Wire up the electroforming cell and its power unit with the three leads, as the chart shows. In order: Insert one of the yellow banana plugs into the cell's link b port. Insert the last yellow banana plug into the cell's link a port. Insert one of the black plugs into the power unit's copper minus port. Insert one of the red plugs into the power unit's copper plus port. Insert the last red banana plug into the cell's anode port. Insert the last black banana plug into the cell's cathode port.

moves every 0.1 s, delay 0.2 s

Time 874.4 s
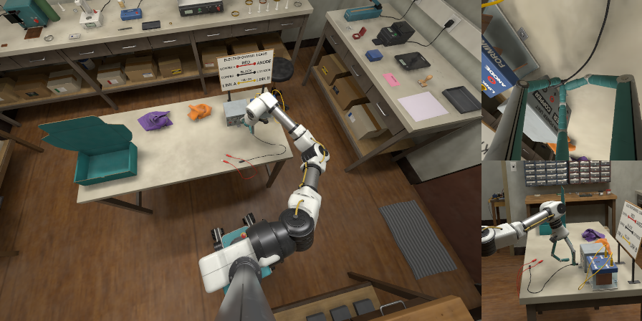C567 R511737414493594533426517435009t500491700i512507667m492507700e585686335

R500498503
R501497506
R500497509
R499497509
R498498507
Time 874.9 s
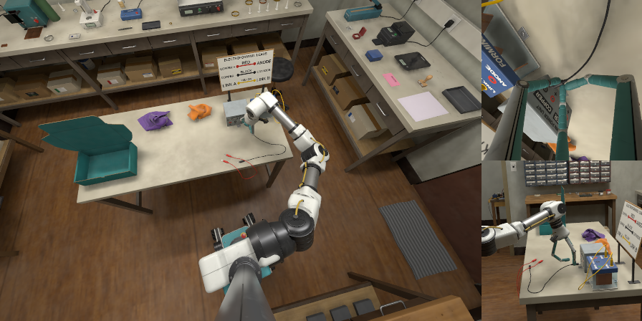C567 R511737415493594533427517434009t500491700i512507667m492507700e584685335

R498498506
R498499504
R498498503
hold
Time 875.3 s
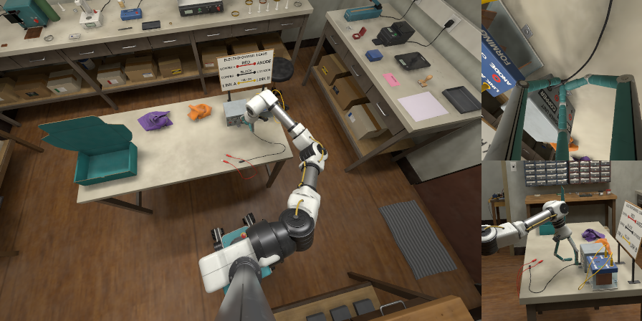C567 R511737418493594533427517434009t500491700i512507667m492507700e582685336

R498498501
R498499501
hold
hold
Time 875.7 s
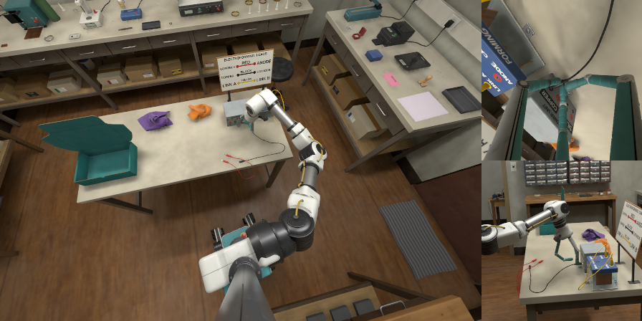C567 R511737419493594533427517434009t500492700i512507667m493508700e582685337

hold
R498500499504501501500
R498501498507503502500
R497502498510504502500
